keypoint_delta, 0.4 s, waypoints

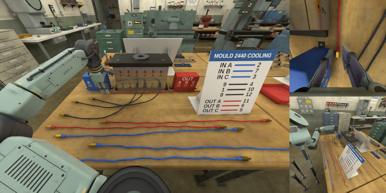R -244 362 483, -1 98 19, 3 19 -98, 26. Base. Head -14 41. Camera 405, 0 66 75, 100 0 0

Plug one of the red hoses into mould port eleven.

R500525504500501500500501500 B500500500 E500499
